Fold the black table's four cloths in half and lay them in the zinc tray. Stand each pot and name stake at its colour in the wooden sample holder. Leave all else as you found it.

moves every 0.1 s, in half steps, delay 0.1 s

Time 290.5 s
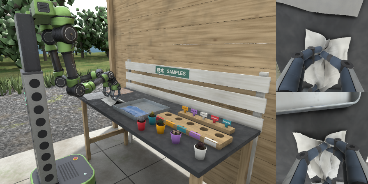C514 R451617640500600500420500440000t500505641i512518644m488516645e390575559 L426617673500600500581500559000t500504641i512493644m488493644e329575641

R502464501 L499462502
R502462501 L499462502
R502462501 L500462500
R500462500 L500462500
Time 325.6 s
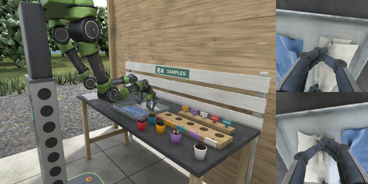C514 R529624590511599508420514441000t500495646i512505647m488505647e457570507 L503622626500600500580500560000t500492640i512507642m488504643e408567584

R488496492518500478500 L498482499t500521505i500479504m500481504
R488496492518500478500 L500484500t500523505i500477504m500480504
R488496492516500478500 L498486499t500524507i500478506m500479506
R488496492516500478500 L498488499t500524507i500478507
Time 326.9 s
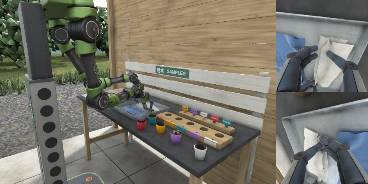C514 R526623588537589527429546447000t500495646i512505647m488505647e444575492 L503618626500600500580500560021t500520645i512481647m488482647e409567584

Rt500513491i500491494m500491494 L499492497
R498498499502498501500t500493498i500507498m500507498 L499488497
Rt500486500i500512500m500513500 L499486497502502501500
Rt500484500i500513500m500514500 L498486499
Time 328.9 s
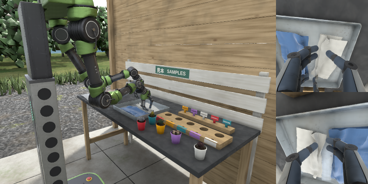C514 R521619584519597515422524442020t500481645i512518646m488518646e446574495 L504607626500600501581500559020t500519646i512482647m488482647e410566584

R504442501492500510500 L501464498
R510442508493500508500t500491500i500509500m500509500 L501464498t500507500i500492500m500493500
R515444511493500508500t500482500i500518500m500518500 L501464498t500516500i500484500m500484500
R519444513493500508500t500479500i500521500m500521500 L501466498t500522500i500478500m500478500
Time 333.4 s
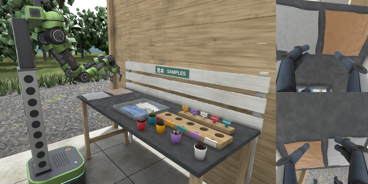C514 R443587702500600500419500441065t500458645i512540646m488541646e378563629 L418587736501600500581499558065t500542646i512459647m488459647e328563698

B499535500
B499528500
B499521499
B500515499
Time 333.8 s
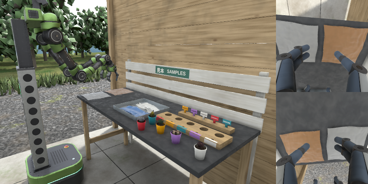C514 R434587714500600500419500441065t500458645i512540646m488541646e369563641 L409587749501600500581499558065t500542646i512459647m488459647e319563710

B500508500
hold
hold
hold
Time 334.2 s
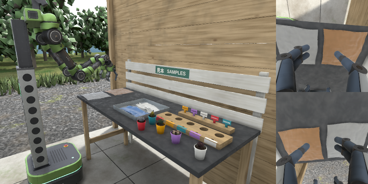C514 R432587717500600500419500441065t500458645i512540646m488541646e366563644 L407587752501600500581499558065t500542646i512459647m488459647e317563713

hold
hold
hold
R484500491t500503500i500498500m500498500 L483500493t500498499i500502499m500502499
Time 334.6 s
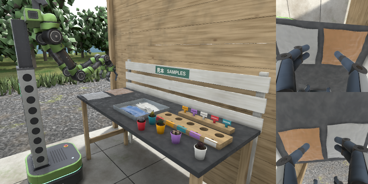C514 R432587716500600500419500441065t500458645i512540646m488541646e366563644 L407587751500600500581499558065t500542646i512459647m488459647e317563713

R470502482t500509499i500493500m500493500 L470502482t500490498i500508499m500508499
R456504474t500504500i500497500m500497500 L454504473t500496500i500503500m500503500
R447504469t500499500i500499500m500499500 L445504468500498500500t500488498i500509499m500509499
R441504467i500502500 L439504466t500503500i500498500m500498500
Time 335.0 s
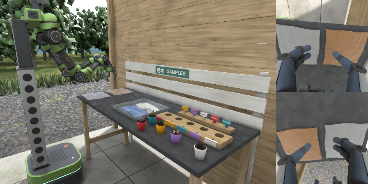C514 R428587714500600500419500441055t500464645i512536646m488536646e364565642 L403587749501600500581499558054t500536645i512464646m488464646e313565712

R438506464500498500500t500498500 L435506465t500505500
R436506463m500501500 L434508463t500507501
R434508463 L432508462
R434506463 L432506462499498502500
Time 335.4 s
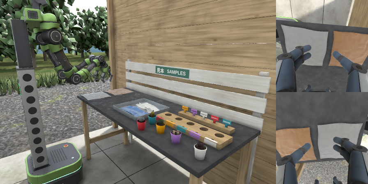C514 R418588709500600500419500441060t500461645i512538646m488537646e357569635 L393588743501600500581499559058t500538645i512463646m488463646e304570708

R435506461 L432506462
R438506464 L436506463
R441506467 L439506466
R449506469500498500500 L446504471
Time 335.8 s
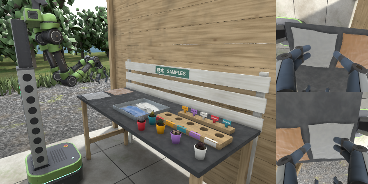C514 R407589702500600500419500441060t500461645i512538646m488538646e350573628 L382589737500600500580499559059t500539645i512463646m488462646e294573704

R454504473 L453504475
R470502482 L468502482
R484500491
L495500496
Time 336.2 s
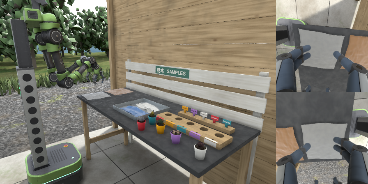C514 R400590698500600500420500440060t500461645i512538646m488538646e345574622 L374590733500600500580500559059t500539645i512463646m488462646e286575701

hold
hold
hold
hold
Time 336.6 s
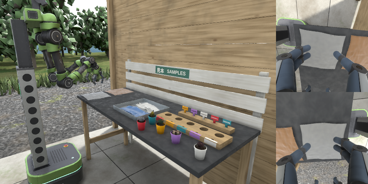C514 R399590698500600500420500440060t500461645i512538646m488538646e345574622 L373590732500600500580500559059t500539645i512463646m488462646e285575701

hold
R499498497 L499498497
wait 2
R497510497 L499510497
R497520495500502500500 L499520497
R496532492 L499532497
R496538492 L499538497500502500500
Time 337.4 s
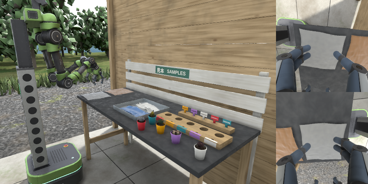C514 R399592697500600500420500440060t500461645i512538646m488538646e344575621 L373592732500600500580500559059t500539645i512463646m488462646e285575701

R497544491500502500500 L499544497
R497546491500504500500 L499546497
R497548491 L499548497498502499500
R497550491500504500500 L499550497
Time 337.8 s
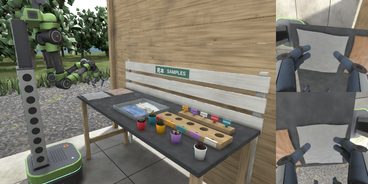C514 R399599696500600500419500442060t500461645i512538646m488538646e342575618 L373599732500600500581500559059t500539645i512463646m488462646e282575700

R497552491 L499552497500504500500
R497552491500504500500 L499552497
R497552489 L499552497501504498500
R497552489501504498500 L499552497
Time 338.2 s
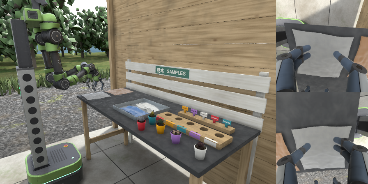C514 R398608695499600500418499443060t500461645i512538646m488538646e340576614 L373608732499600500582501557059t500539645i512463646m488462646e279576699

R497550491 L499552497
R496550492 L499548497500502500500
R495546494500502500500 L499546497
R497542497 L499542497500502500500
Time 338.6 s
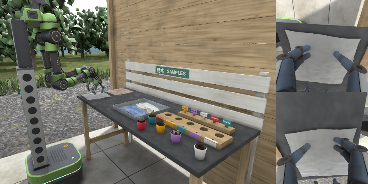C514 R398617693500600500417500445060t500461645i512538646m488538646e338576611 L373617731500600500583500556059t500539645i512463646m488462646e277576699

R499538497 L498538499
R499534497 L498532499
R499522497 L498522499
hold
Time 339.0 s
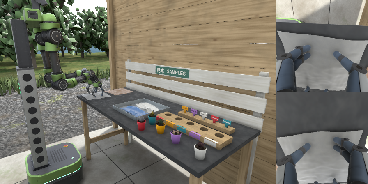C514 R398624693500600500416500445060t500461645i512538646m488538646e338576610 L373624731500600499583500556059t500539645i512463646m488462646e276576698

R498502499
hold
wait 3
R500504500 L498504499
R500508500 L498508499
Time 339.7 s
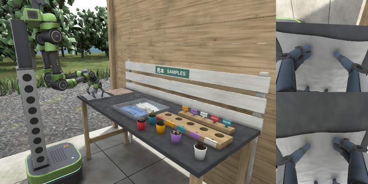C514 R398625693500600500416500445060t500461645i512538646m488538646e338576610 L373625731500600499583500556059t500539645i512463646m488462646e276576698

R498510499 L498512499
R499510497 L499510497
R499510497 L499510497
R499508497 L499508497
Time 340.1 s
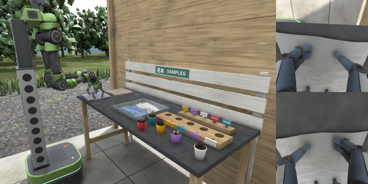C514 R398627693500600500416500445060t500461645i512538646m488538646e338576610 L373627731500600499583500556059t500539645i512462646m488462646e276576698

hold
Li500499501
Ri500501501 L498506499m500499501
R499506497m500501501 L498504499
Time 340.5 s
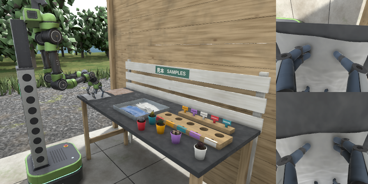C514 R398627693500600500416500445060t500461645i512538646m488538646e338576610 L373627731500600500583500556060t500539645i512462646m488462646e276576698

R499504497t500500501
hold
Ri500501501 Lt500500501i500499501
hold
Rt500507499i500495500m500494500 Lt500492499i500506499m500506499
Rt500515497i500489498m500489498 Lt500485497i500512498m500512498
